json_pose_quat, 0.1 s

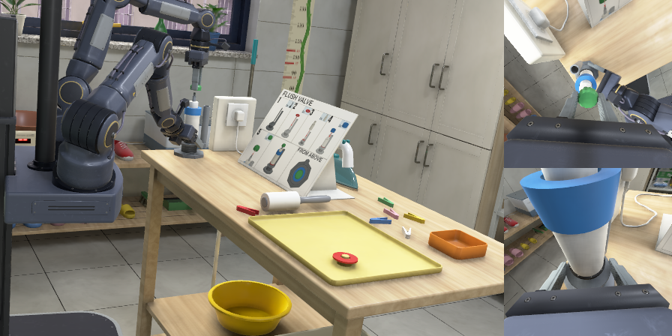R 473 338 43, 60 59 -55, 70 -72 0, 79. L 475 333 245, 0 -1 -100, -45 -89 1, 37. Base. Camera -143 -1798 566, 36 90 -26, 93 -34 12
{"right": {"position": [0.473, 0.338, 0.043], "rotation": [0.181, -0.815, -0.331, -0.439], "gripper": 0.079}, "left": {"position": [0.475, 0.333, 0.245], "rotation": [0.003, 0.973, -0.232, 0.001], "gripper": 0.037}, "base": [0.000, 0.000, 0.000]}

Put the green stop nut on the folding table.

{"right": {"position": [0.473, 0.337, 0.044], "rotation": [0.180, -0.815, -0.331, -0.440], "gripper": 0.068}, "left": {"position": [0.482, 0.297, 0.254], "rotation": [0.000, 0.958, -0.287, -0.001], "gripper": 0.026}}
